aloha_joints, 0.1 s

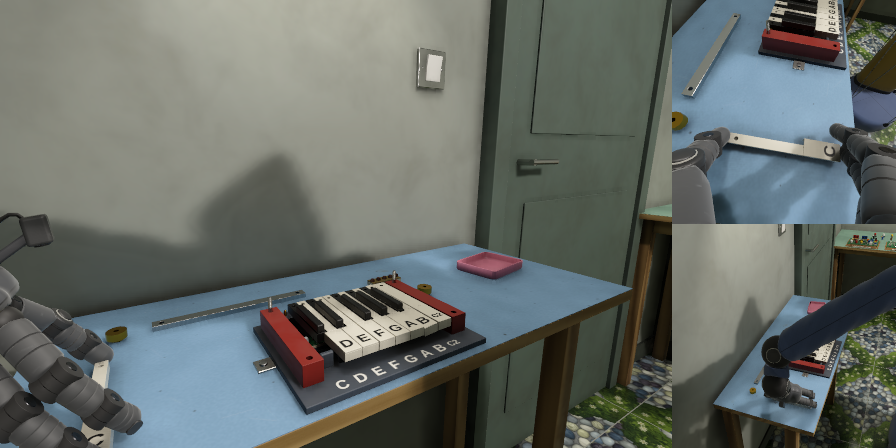R joints 101 1 130 71 55 58 88, 729 -598 830, -57 -14 -81, -28 96 4, 137, tips 0 -82 177, 15 70 180, -15 85 177. Torso joints 667. Base. Camera 608 -241 1047, -33 -92 -20, -94 34 -1
[1.762, 0.013, 2.275, 1.245, 0.956, 1.016, 1.539, 0.90, 0.000, -0.082, 0.177, 0.015, 0.070, 0.180, -0.015, 0.085, 0.177, 0.667, 0.000, 0.000, 0.000]

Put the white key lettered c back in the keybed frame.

[1.790, 0.006, 2.264, 1.262, 0.966, 1.031, 1.533, 0.80, 0.000, -0.075, 0.179, 0.015, 0.070, 0.180, -0.015, 0.074, 0.180, 0.667, 0.000, 0.000, 0.000]
